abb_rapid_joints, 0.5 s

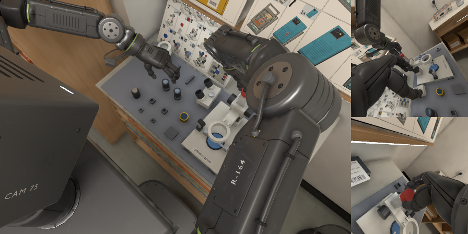R joints 109 -10 -136 74 102 -81 146, 548 -21 250, 4 0 -100, 29 -96 1, 27, tips 10 19 104, 21 57 106, 6 61 106, -8 36 47, -19 35 43. L joints 104 79 -124 126 116 -26 -45, 405 190 268, 9 -24 -97, -37 89 -26, 59, tips 13 -3 104, 20 -75 106, 5 -75 105, -8 -34 55, -17 -33 50. Torso joints 847. Base. Camera 144 -141 883, 28 32 -91, 68 -73 -5
T_ROB_R: MoveAbsJ [109.4,-9.8,-136.3,73.7,102.4,-81.2,146.4], vmax, fine, tool0;
T_ROB_R: g_MoveTo 27.3;
T_ROB_R: Set_thumb [10.0,18.9,104.2];
T_ROB_R: Set_index [21.2,56.6,105.5];
T_ROB_R: Set_middle [6.1,60.9,106.0];
T_ROB_R: Set_ring [-8.2,36.2,47.1];
T_ROB_R: Set_little [-18.6,34.9,42.6];
T_ROB_L: MoveAbsJ [103.6,79.0,-123.8,126.2,116.0,-26.4,-45.4], vmax, fine, tool0;
T_ROB_L: g_MoveTo 59.2;
T_ROB_L: Set_thumb [12.6,-3.2,104.1];
T_ROB_L: Set_index [20.2,-74.7,105.6];
T_ROB_L: Set_middle [5.1,-75.5,105.1];
T_ROB_L: Set_ring [-8.0,-34.0,55.1];
T_ROB_L: Set_little [-17.4,-33.2,49.7];
Set_torso [846.8];
Set_base [0.0,0.0,0.0];

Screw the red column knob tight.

T_ROB_R: MoveAbsJ [109.6,-9.8,-136.2,73.8,102.7,-81.5,146.5], vmax, fine, tool0;
T_ROB_R: g_MoveTo 27.8;
T_ROB_R: Set_thumb [9.6,17.7,104.2];
T_ROB_R: Set_index [21.2,57.8,105.5];
T_ROB_R: Set_middle [6.5,61.9,105.9];
T_ROB_R: Set_ring [-8.3,35.7,46.6];
T_ROB_R: Set_little [-18.4,34.9,42.5];
T_ROB_L: MoveAbsJ [104.9,79.5,-127.2,124.8,100.8,-21.6,-26.7], vmax, fine, tool0;
T_ROB_L: g_MoveTo 79.3;
T_ROB_L: Set_thumb [12.6,6.8,104.1];
T_ROB_L: Set_index [20.2,-85.8,105.7];
T_ROB_L: Set_middle [5.1,-85.5,105.1];
T_ROB_L: Set_ring [-8.1,-34.0,54.7];
T_ROB_L: Set_little [-17.8,-33.2,49.3];
Set_torso [844.5];
